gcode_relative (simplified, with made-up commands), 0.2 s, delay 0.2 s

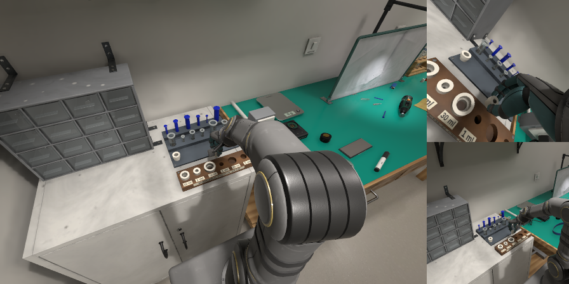R 435 -77 71, 1 0 -100, 100 0 1, 16, tips 13 26 104, 20 55 105, 6 55 105. Base. Head -24 46. Camera 12 126 603, 63 -28 -72, -41 -91 0

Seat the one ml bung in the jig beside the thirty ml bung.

G91 G1 X-0.7 Y-0.7 Z-1.1 A0.0 B0.0 C0.0 S0.8
